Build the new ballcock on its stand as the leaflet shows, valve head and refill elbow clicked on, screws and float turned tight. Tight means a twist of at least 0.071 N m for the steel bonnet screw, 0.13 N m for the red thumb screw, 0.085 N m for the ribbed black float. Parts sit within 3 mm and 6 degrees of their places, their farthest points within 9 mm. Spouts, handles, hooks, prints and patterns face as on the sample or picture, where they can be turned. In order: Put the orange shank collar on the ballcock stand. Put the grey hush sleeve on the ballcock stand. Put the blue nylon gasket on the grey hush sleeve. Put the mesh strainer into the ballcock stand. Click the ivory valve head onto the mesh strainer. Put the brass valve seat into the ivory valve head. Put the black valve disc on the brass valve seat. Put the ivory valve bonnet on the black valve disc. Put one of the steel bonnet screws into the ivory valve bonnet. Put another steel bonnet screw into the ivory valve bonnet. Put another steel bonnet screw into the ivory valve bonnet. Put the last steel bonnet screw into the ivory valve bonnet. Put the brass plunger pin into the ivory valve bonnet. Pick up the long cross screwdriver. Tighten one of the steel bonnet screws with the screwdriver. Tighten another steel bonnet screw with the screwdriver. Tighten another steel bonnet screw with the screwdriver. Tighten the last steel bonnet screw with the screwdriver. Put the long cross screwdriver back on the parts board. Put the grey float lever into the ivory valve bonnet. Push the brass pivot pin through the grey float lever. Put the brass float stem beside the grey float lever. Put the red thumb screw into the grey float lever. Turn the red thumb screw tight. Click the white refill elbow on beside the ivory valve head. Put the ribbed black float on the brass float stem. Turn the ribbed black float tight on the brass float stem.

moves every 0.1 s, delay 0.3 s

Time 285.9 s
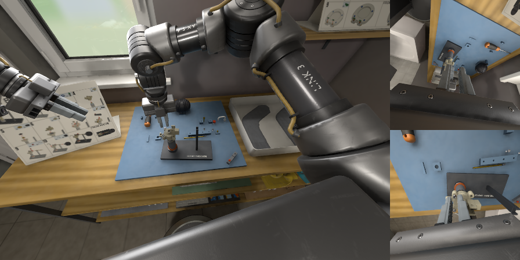C549 R470598346499600498597501525013e530511337 L417568327554583516472500596018e358517256 E484550

R542524525501503500500
R542529524501503500500
R541531523500503499500
R540532523500503499500e530517511
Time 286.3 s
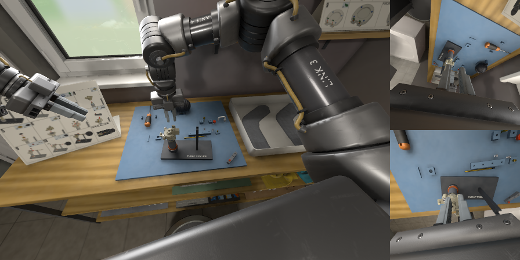C549 R480597351499600498597501523016e539511340 L417568327554583516472500596018e358517256 E484550

R540533523501504500500
R540535522501504500500
R538535521501503500500
R533533518501503500500
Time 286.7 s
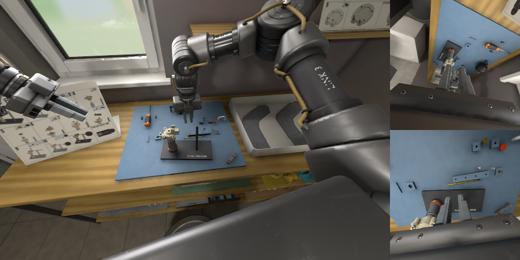C549 R497610361500600499598500518016e552518346 L417568327554583516472500596018e358517256 E484550

R525527514
R514516508
hold
hold
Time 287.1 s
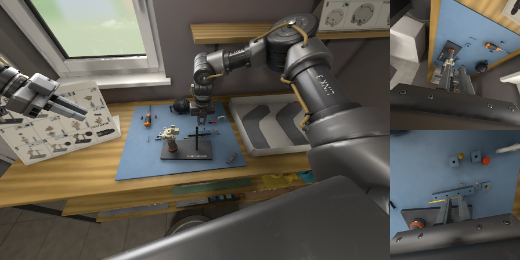C549 R512624370499600500599501513016e563527349 L417568327554583516472500596018e357517255 E484550

hold
R500500500
hold
hold
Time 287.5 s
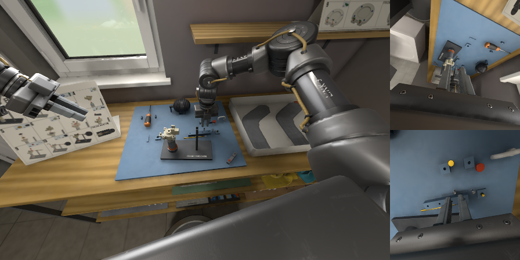C549 R515628372499600500599500513016e566530350 L417568327554583516472500596018e358517256 E484550

hold
R500506503
R500513505
R500517505499501499500
R500515503
R499511501500500500500
